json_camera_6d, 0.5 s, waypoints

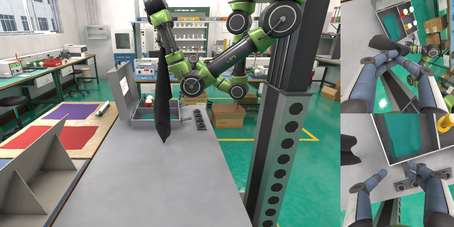R 70 -117 1356, -27 88 40, 23 -34 91, 43, tips 0 -31 146, 12 30 147, -12 30 147. L -26 -343 1013, -2 58 81, 50 -70 51, 0, tips 0 5 141, 12 -7 144, -12 -7 144. Base. Camera 634, -1 -92 -39
{"right": {"position": [0.070, -0.117, 1.356], "rotation": [-0.934, -0.339, 0.111, 0.233, -0.344, 0.910], "gripper": 0.043, "thumb": [0.000, -0.031, 0.146], "index": [0.012, 0.030, 0.147], "middle": [-0.012, 0.030, 0.147]}, "left": {"position": [-0.026, -0.343, 1.013], "rotation": [-0.867, -0.415, 0.277, 0.499, -0.699, 0.513], "gripper": 0.000, "thumb": [0.000, 0.005, 0.141], "index": [0.012, -0.007, 0.144], "middle": [-0.012, -0.007, 0.144]}, "base": [0.000, 0.000, 0.000]}

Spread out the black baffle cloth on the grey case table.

{"right": {"position": [0.070, -0.117, 1.354], "rotation": [-0.934, -0.339, 0.111, 0.233, -0.344, 0.910], "gripper": 0.043, "thumb": [0.000, -0.031, 0.146], "index": [0.012, 0.030, 0.147], "middle": [-0.012, 0.030, 0.147]}, "left": {"position": [-0.038, -0.228, 0.954], "rotation": [-0.872, -0.474, 0.119, 0.459, -0.710, 0.535], "gripper": 0.000, "thumb": [0.000, -0.014, 0.130], "index": [0.012, 0.010, 0.136], "middle": [-0.012, 0.009, 0.136]}, "base": [0.000, 0.000, 0.000]}
